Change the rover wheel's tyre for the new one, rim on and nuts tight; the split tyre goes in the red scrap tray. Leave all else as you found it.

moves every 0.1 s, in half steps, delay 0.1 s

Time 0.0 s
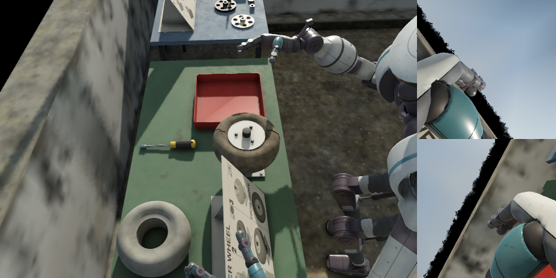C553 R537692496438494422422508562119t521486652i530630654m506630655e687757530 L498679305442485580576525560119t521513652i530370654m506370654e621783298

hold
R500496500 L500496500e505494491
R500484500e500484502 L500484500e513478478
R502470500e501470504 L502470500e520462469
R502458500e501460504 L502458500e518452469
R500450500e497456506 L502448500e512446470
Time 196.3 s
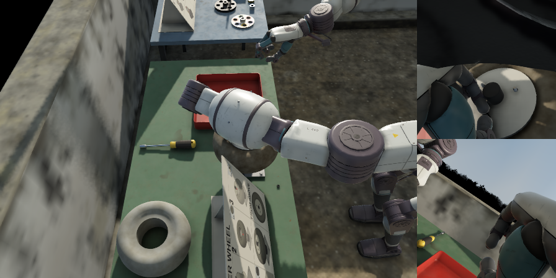C553 R543695492445582487420443481005t524540633i527577635m509554593e672637585 L514717421509599488421500438000t524456633i528431636m508446588e576652353

L496504494500412502500t501493497m500500496e521504375
L496504492502398502500i501506497
L498502492504396500500t501492496i501507496e539498361
L500502492504404500500t501492496i501508496m500499499e541486377
L500502494504412502500t501491496m500499499e538460397
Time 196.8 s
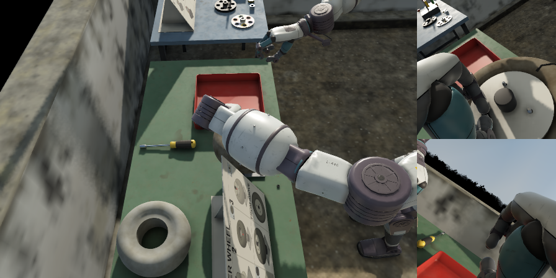C553 R543695491445582487420443481005t524540633i527577635m509554593e672637585 L514717420514599496485498401000t524456634i528431636m508446583e582652325

L502502494504424502500
L504502494504436502500t501490495i501509495m501500498
L502502496502440502500e519446462
L502502496500442502500
L504502498500446502500t501490495i502510494m500499498
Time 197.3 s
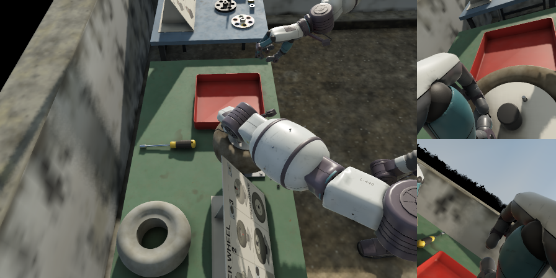C553 R543695492445582487420443481005t524540633i527577635m509554593e672638585 L513717419512599506552499415000t524456633i527431636m509445581e589640307

L504502498502450500500
L506502498502450500500e508490488
L506502498500452500500e508526484
L504502500500468502500
hold
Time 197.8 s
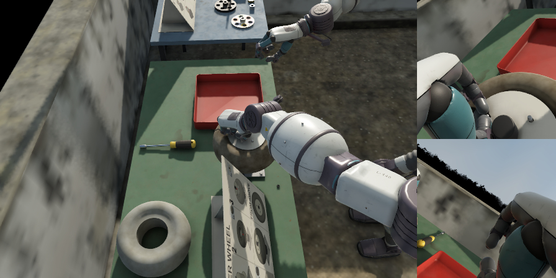C553 R543695492445582487420443481005t524540633i527577635m509554593e672637585 L514717418508599512586499449000t524455633i527431636m509444579e591633303

hold
hold
L500500500
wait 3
L502502502t501494497i501507496
L502502502500504500500t500498499i500502499
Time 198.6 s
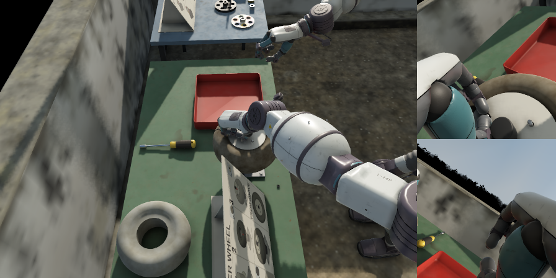C553 R543695492445582487420443481005t524540633i527577635m509554593e672637585 L514717418506599512588500453000t524455633i527431636m509444579e591634303

L502502502498522498500t500501500i500499500e496486508
L500504502498540498500
L500502504500548500500t500502500i500499500
L498502502502552500500t500502500i500499500
L496502502502554500500t500503500i499497500e496568506
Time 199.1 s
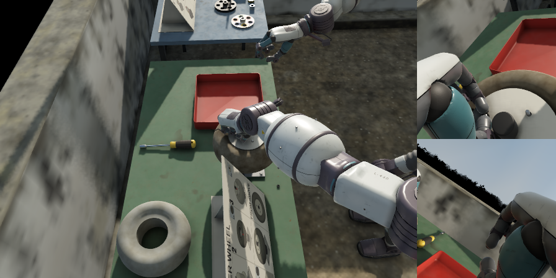C553 R543695492445582487420443481005t524540633i527577635m509554593e672637585 L514718419509599509577499436000t524456633i527430636m509444579e590634304

L496500502502556500500
L498502502500558498500t500501500m500501502
L500500504500564498500i500498500m500501505
L500500506500574498500t501498500m500501507e472538567
L500502506500582498500m500501507
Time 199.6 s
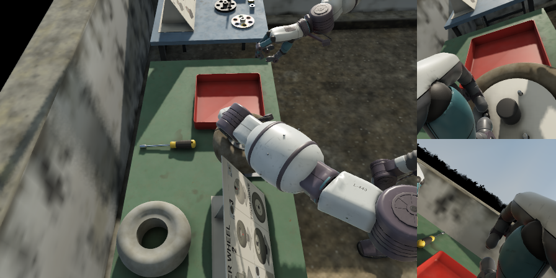C553 R543695491445582487420443481005t524540633i527577635m509554593e672637585 L514717419513599503527500404003t524459633i527427636m509445581e587650310

L500502508498592498500m500501506e459518615
L502502508496600498500m499500505e457504637
L504500508496604498500e460494651
L504500506496604498500m500500503e470486651
L504500504496572498500
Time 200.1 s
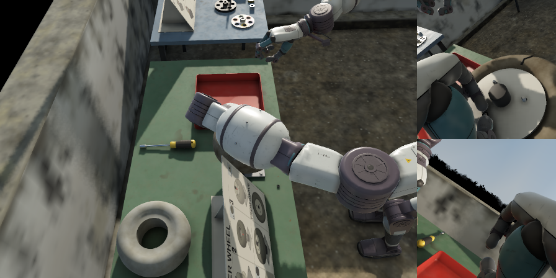C553 R543695492445582487420443481005t524540633i527577635m509554593e672637585 L514718420510599493443500418001t525457633i527426635m508446590e578654340

Lm500500501
Lt499500501
L500500498496500500500
Li500501500m500500501
Lt500501500i500505500
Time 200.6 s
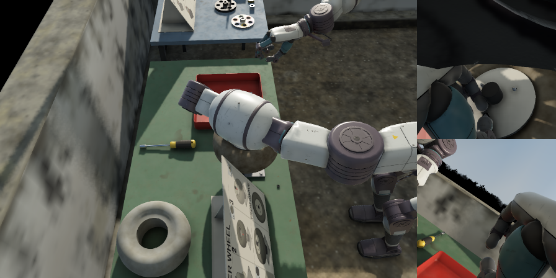C553 R543695491445582487420443481005t524540633i527577635m509554593e672637585 L514718420508599489420500440001t524457633i527426635m508446592e576653353

hold
L500500498i500505500
Li500505500
L500500498500498500500t500498499i500502499
Lt501494498i501504497m500500498
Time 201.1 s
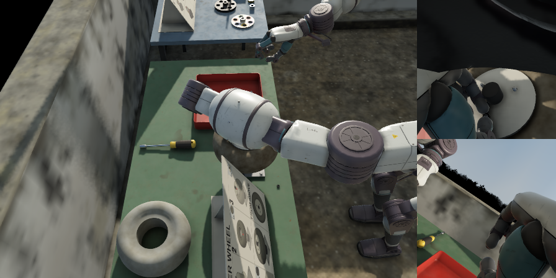C553 R543695492445582487420443481005t524540633i527577635m509554593e672638585 L514717420508599489420500440000t524458633i527431636m509446592e576653353

Lt501491496i501507495m500501496
hold
L500502500500498500500t502491496i502509495m500500496
L500502500500496500500t501492497m500500496
L498502498500466500500t501493497i502507496m500500496
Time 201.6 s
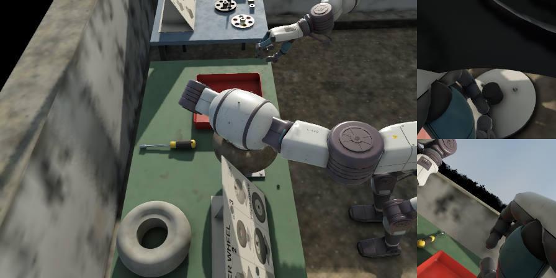C553 R543695492445582487420443481005t524540633i527577635m509554593e672638585 L514717420508599489421499439000t524456633i527431635m509447588e576653352

L496502496500426500500t501492497i502508496m500500496e516508400
L496502492500402500500t500491496i501509495m500500496
L498500490502394502500t501490496m500500496e537500353
L500500492502400502500t501491496m500500497e543490365
L500500492504408502500m500499497e541474385
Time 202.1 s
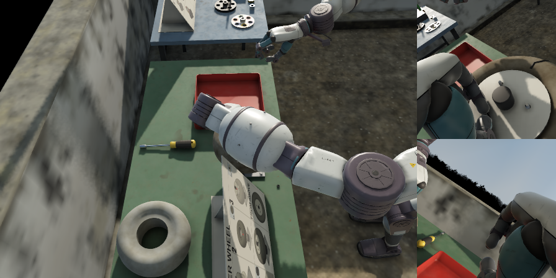C553 R543695491445582487420443481005t524540633i527577635m509554593e672637585 L514717420513599494476497403000t524456633i527431635m509446582e581653328

L500500494504418502500e536458409
L502500494504430502500
L502500496504438502500e525454447
L502500496502442502500
L502500496502444502500
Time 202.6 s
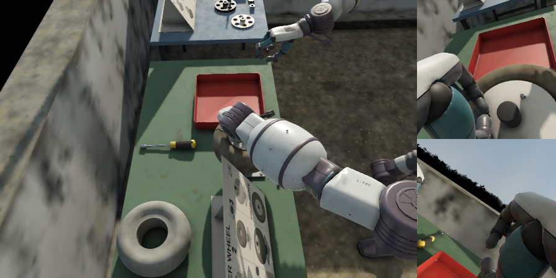C553 R543695492445582487420443481005t524540633i527577635m509554593e672637585 L514717419513599505547498412000t524455633i527431635m509445579e588643307

L504500496502446502500
L504500498500448502500e510478486
L504502498500450502500e508516486
L504500498500460502500e506530488
L502500498500480502500
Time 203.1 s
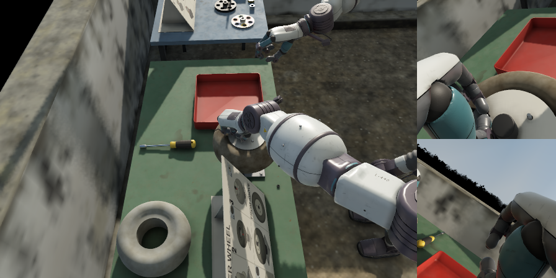C553 R543695492445582487420443481005t524540633i527577635m509554593e672637585 L514717419508599511584499446000t524455633i527431636m509445579e591635303

hold
hold
hold
Lt501496498i501505497
L500502500500504500500t500501500i500501500
L500502502500524500500i500499500e498486504
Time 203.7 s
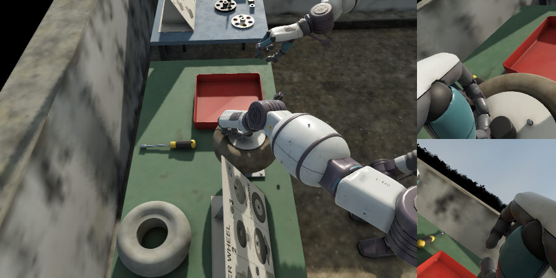C553 R543695492445582487420443481005t524540633i527577635m509554593e672637585 L514717418507599512588500453000t524455632i527431636m509445579e591638302

L500502502500542500500t500501500
L498500502500552500500t500502500i500499500
L496502502500554500500i500499500e494526510
L498500502502556498500t500502500i500498500e488528520
L498500502502556498500t500501500
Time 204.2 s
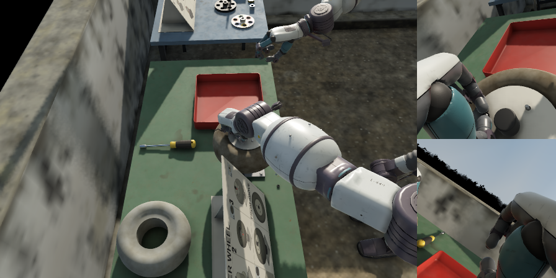C553 R543695492445582487420443481005t524540633i527577635m509554593e672637585 L514718419510599508565499424000t524457632i527429636m509445579e590639304

L498502504502556500500t500499500i500498500
L500502504500562498500m500500501
L500500504498574498500i499498500m500501505e472536567
L500500506500584498500t500500501m500501507
L500500508500592498500m500500507e459518613
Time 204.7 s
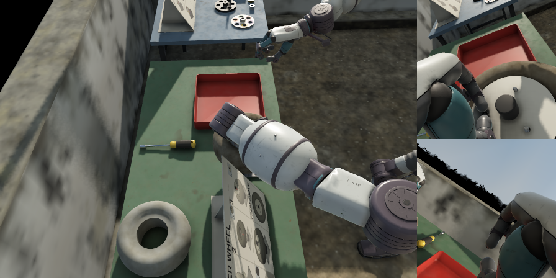C553 R543695491445582487420443481005t524540633i527577635m509554593e672637585 L514717419513599501511499401000t524456632i527427636m509446580e585650314

L502502508498600498500m500500506e457504637
L502500508496606500500m500500505e462494653
L504500506496602498500i500501500m500500503e474490649
L504500504494566498500
L502500502494526498500
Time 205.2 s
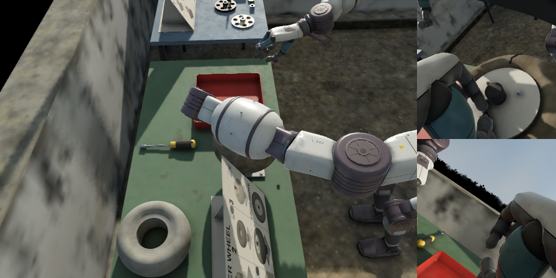C553 R543695492445582487420443481005t524540633i527577635m509554593e672637585 L514718420509599492427501431001t524457633i527426636m509446590e577653348

hold
hold
L500500498496498502500i500502500m500499503
Li501505500
Li501505500
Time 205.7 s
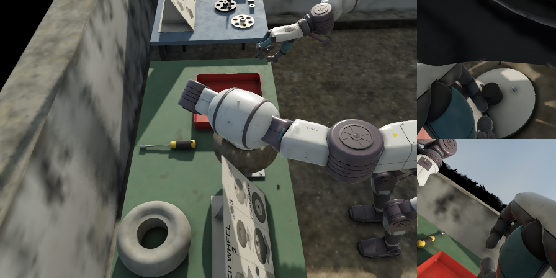C553 R543695491445582487420443481005t524540633i527577635m509554593e672637585 L514717420509599488420500440001t524457633i527427636m509446591e576652353

Li501506500m500500501
L500500498500498500500i500501499
Lt501496498i501503497m500500498
Lm500500496
hold
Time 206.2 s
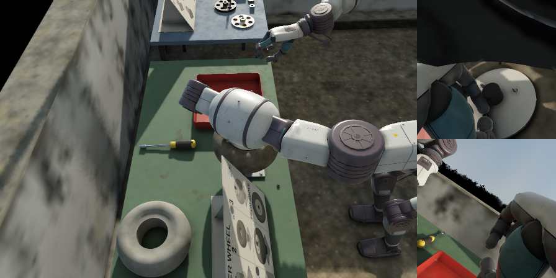C553 R543695492445582487420443481005t524540633i527577635m509554593e672637585 L515717420508599488421499439000t524457633i528431635m509445593e576652353

L500500500500498500500t500496499i500504499m500500496
L500500500500492500500m500500496
L498500498500458500500m500500496
L496502496500420502500i501504498m500500496e517506390
L496502492502400502500t501495498i501504498m500500496
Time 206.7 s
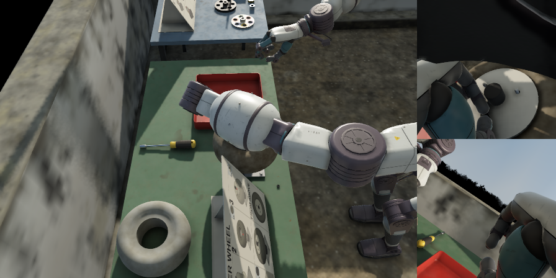C553 R543695492445582487420443481005t524540633i527577635m509554593e672637585 L514717420510599488430499428000t524456633i527431636m509445586e576652348

L496500490504396502500t501494497i501505497m500500496e539498357
L498500492504402502500t502493497i501506497m500500496e541484371
L500500492504410502500m500499497e539464391
L500500494504420502500i501507496e534452415
L502500494504432504500
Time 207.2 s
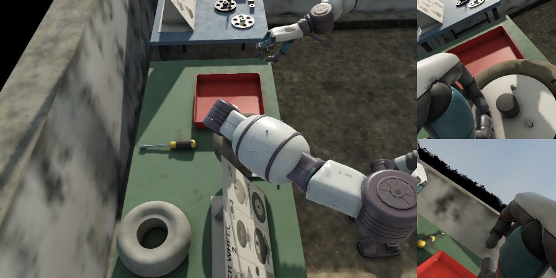C553 R543695492445582487420443481005t524540633i527577635m509554593e672637585 L514717419514599499514497401000t524455633i527431636m509445580e585648315

L502500496502438504500m500500501
L502500496502442502500e515442472
L502500496502446502500
L504500496502448502500
L504500498502450502500e508478490
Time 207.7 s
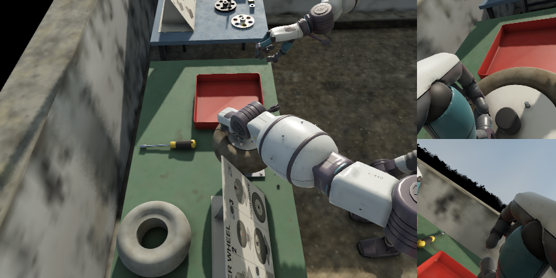C553 R543695492445582487420443481005t524540633i527577635m509554593e672638585 L514717419511599508566499425000t525455633i527431636m509444580e589633306

L504500498500450502500e506516488
L502500498500462502500e504528490
hold
hold
hold
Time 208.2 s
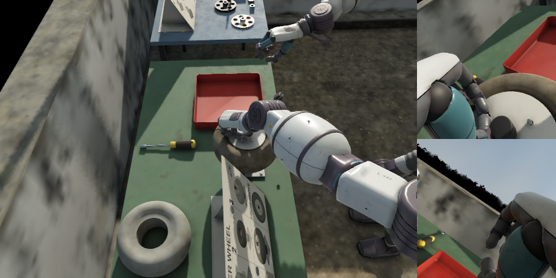C553 R543695492445582487420443481005t524540633i527577635m509554593e672637585 L514717418506599512588500453000t524455633i527430636m509444580e591633303

hold
hold
L502500498
hold
hold
Lt500496498i501506497
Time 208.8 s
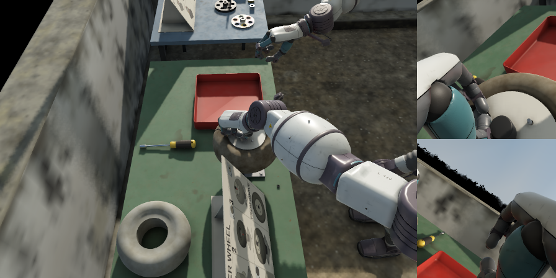C553 R543695492445582487420443481005t524540633i527577635m509554593e672637585 L514717418506599511588500453000t524454633i527430636m509444580e591633303

L500500500500504500500t500499499i500502499
L500502500500522500500t500501500i500499500e498488504
L500502500500540500500
L498500502500548500500t500502500i500499500
L498502502500550498500t500502500i500499500e496546504
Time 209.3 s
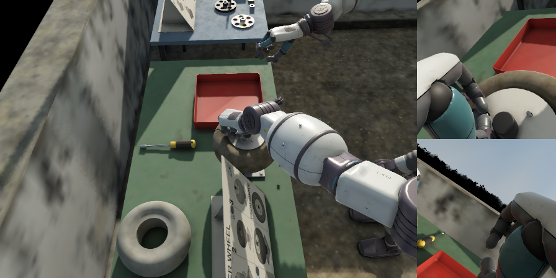C553 R543695492445582487420443481005t524540633i527577635m509554593e672637585 L514717418508599509577500436000t524455632i527429636m509444580e591632304

L498500502500554498500t500502500i500498500e496570506
L498502502502558498500t500501500
L498502502502560498500
L498500504500564500500
L500502506500572500500t500499500e472534565
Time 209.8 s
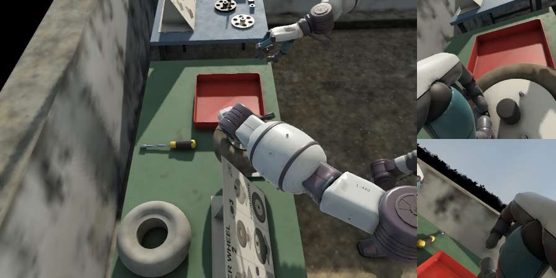C553 R543695491445582487420443481005t524540633i527577635m509554593e672637585 L514717419513599504533499406001t524457632i527427636m509444580e589647307

L500502508498582498500
L500500506498592498500
L502502508498600498500m500500501e457506633
L504502508496604498500t500501501i500499500m500501505e460492649
L504500506494604498500e472486651
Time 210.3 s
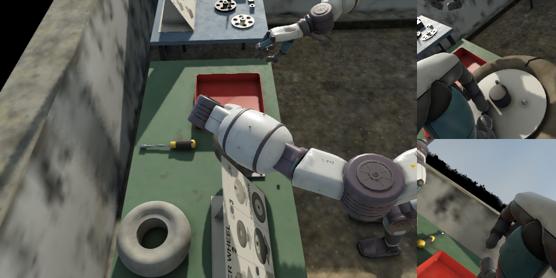C553 R543695491445582487420443481005t524540633i527577635m509554593e672637585 L514718420511599494452500412000t524456632i527427636m509444581e580655331

L504498504494572498500
Li499499500
hold
L500500498496500500500
hold
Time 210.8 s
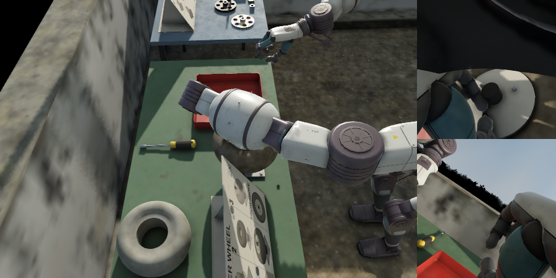C553 R543695491445582487420443481005t524540633i527577635m509554593e672637585 L515717420508599489420500439002t524457633i527425636m509445585e576653352

L500500500
Lt500497500i500503500m500500508
L500500500t500495500i501505500
Lt500499500i501505500
Lt500501500i501505500
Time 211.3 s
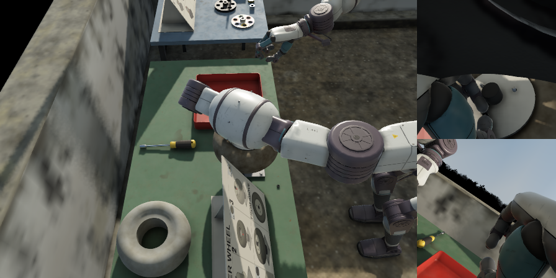C553 R543695492445582487420443481005t524540633i527577635m509554593e672637585 L514717420508599488420499439000t524456634i527429636m509446592e576653353

Lt500500499i500501499
Lt500496498i500503498m500500499
L498502498500498500500t501495498m500500497
Lm500501496
L500500500m500501496
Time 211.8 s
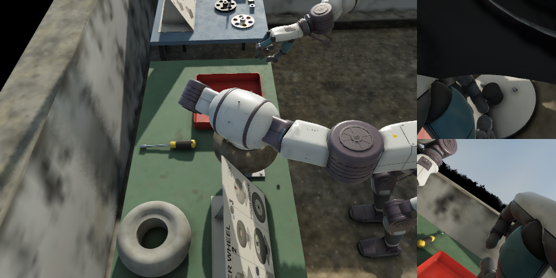C553 R543695492445582487420443481005t524540633i527577635m509554593e672637585 L514717420508599488421499439000t524456633i527430635m509445591e576653353

Lt501496498i501504498m500500496
L500500500500484500500m500500496
L498502498500444502500m500500496e510504422
L496502494500412502500t501495498m500500496
L496500492502398502500t501493498i501504498m500500496e535502355
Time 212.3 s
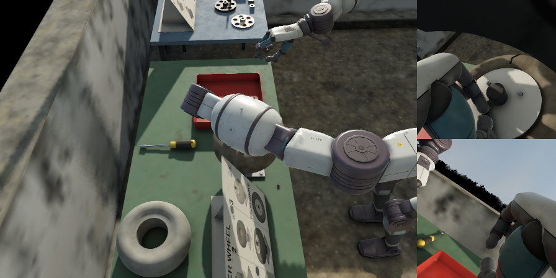C553 R543696492445582487420443481005t524540633i527577635m509554593e672637585 L514717420511599489441497420000t524456633i528431635m509446585e577653346

L498500492504396502500t501493497i501506497m500500496e541496357
L500500492504404502500t501493497m500500497e543486373
L500500494504412502500m500499498e540464397
L502500494504424504500
L502498496504436504500m500499500e527454441
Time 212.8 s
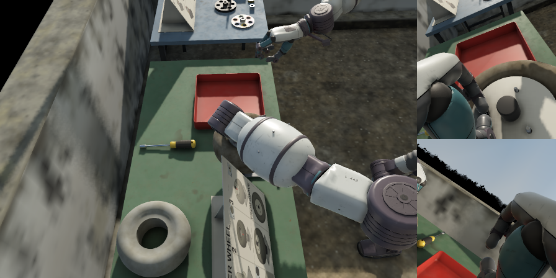C553 R543695492445582487420443481005t524540633i527577635m509554593e672637585 L514717419514599501525497403000t524455633i527430635m509445580e585649314

L502500496504440502500
L502500496502442502500m500500501e513442474
L502500496502446502500
L502500496502448502500e508464488
L504500498500448502500e508502486
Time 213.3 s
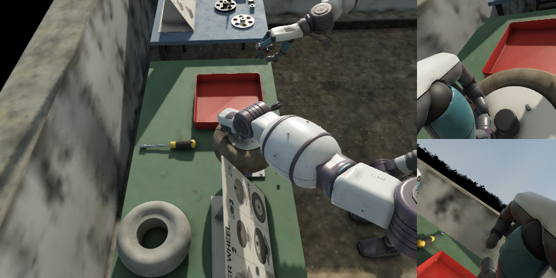C553 R543695492445582487420443481005t524540633i527577635m509554593e672637585 L514717419510599509572499431000t524455633i527430635m509445581e590635305

L504500498500452502500e506528488
L502500498500470502500
hold
L500500500
hold
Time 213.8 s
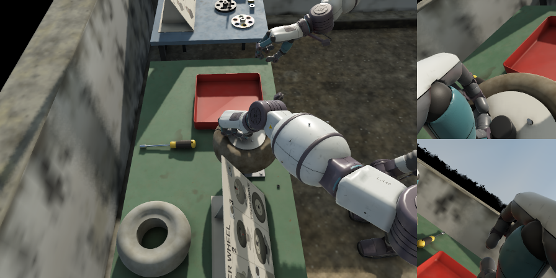C553 R543695492445582487420443481005t524540633i527577635m509554593e672637585 L514717418506599512588500453000t524454632i527430635m509445581e591637302

Lt501496498i501506497
Lt500498499i500502499
L500500500500504500500t500501500i500499500
L498500502500524500500e498490504
L498502502500542500500t500502500i500499500
L498500502500552500500i500499500
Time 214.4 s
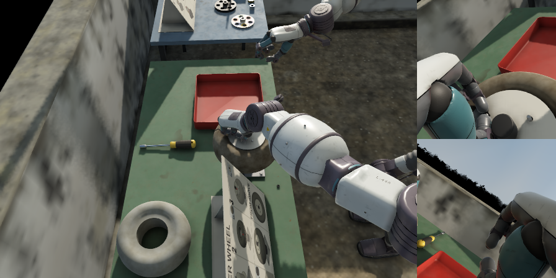C553 R543695492445582487420443481005t524540633i527577635m509554593e672637585 L514717419508599510582500442000t524455632i527429635m509445581e591636303

L496502502500554498500t500502500i500498500e494526510
L496500502500554498500t500501500e488528520
L498500504502556498500m500500501
L500500504502558498500m500501506
L500502504500564498500t500500501m500501508e479542547
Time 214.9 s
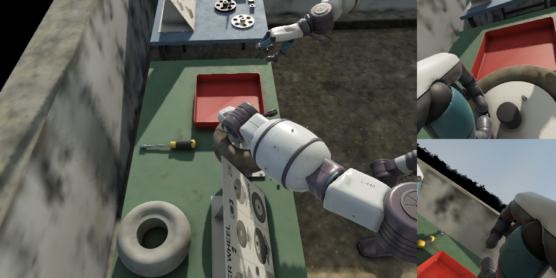C553 R543695492445582487420443481005t524540633i527577635m509554593e672637585 L514717419512599505543499410000t524457632i527427635m509445581e589643306

L498500506500574498500i499499500m500501509
L500500508500582498500
L502502506498592498500m500500503e461520611
L502500506498600498500m500499502
L504498508496606498500e462494651
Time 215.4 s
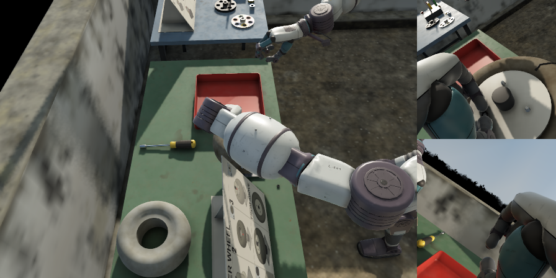C553 R543695491445582487420443481005t524540633i527577635m509554593e672637585 L514717420512599496468500405000t524457633i527426636m509446591e582653325

L506500508496602498500e472488649
L504498506496566498500t500501500e482488602
L502500502494524498500
hold
hold
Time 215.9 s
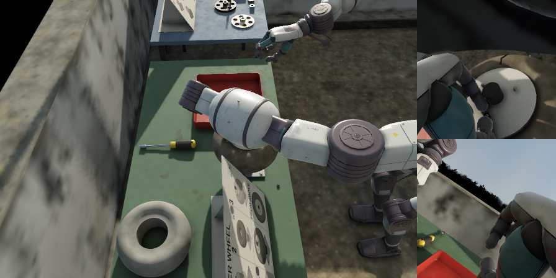C553 R543696492445582487420443481005t524540633i527577635m509554593e672637585 L514717421508599490420500440001t524458633i527426635m509445593e576652352

hold
L500500500
hold
Lt500497500i500503500
Lt501495500i501505500
